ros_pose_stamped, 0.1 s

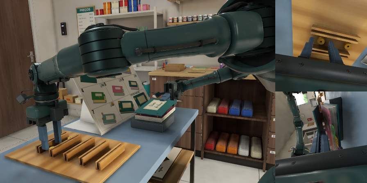R 462 11 72, -30 95 -8, 3 -7 -100, 2. L 508 488 37, 0 1 -100, 30 -95 -1, 38. Base. Camera -121 743 322, 69 -69 -22, -71 -70 -3
right_pose: {position: {x: 0.4623, y: 0.0110, z: 0.0724}, orientation: {x: -0.726, y: -0.113, z: 0.100, w: 0.671}}
right_gripper: {position: 0.0018}
left_pose: {position: {x: 0.5079, y: 0.4878, z: 0.0366}, orientation: {x: -0.988, y: -0.154, z: 0.001, w: 0.003}}
left_gripper: {position: 0.0378}
base: {forward: 0.0000, left: 0.0000, turn_left: 0.000}

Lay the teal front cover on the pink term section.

right_pose: {position: {x: 0.4629, y: 0.0098, z: 0.0714}, orientation: {x: -0.726, y: -0.113, z: 0.100, w: 0.671}}
right_gripper: {position: 0.0000}
left_pose: {position: {x: 0.5076, y: 0.4868, z: 0.0296}, orientation: {x: -0.988, y: -0.153, z: 0.001, w: 0.003}}
